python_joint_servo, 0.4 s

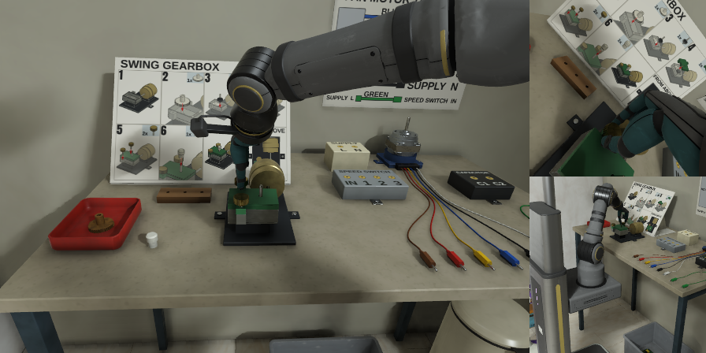R joints -23 21 28 88 -44 51 64, 467 321 938, 0 1 -100, 100 7 0, 9, tips 13 24 104, 13 54 106, 6 37 53. Torso joints 428. Base. Camera -33 319 1179, 90 -8 -42, -7 -100 4
arm.servo_j([-0.393, 0.363, 0.481, 1.540, -0.766, 0.897, 1.121])
arm.gripper.move(0.009)
arm.move_thumb(0.013, 0.024, 0.104)
arm.move_index(0.013, 0.054, 0.106)
arm.move_middle(0.006, 0.037, 0.053)
torso.move(0.428)
base.move(0.000, 0.000, 0.000)

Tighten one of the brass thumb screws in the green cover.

arm.servo_j([-0.517, 0.436, 0.415, 1.431, -0.836, 1.109, 1.393])
arm.gripper.move(0.000)
arm.move_thumb(0.016, 0.052, 0.092)
arm.move_index(0.018, 0.025, 0.092)
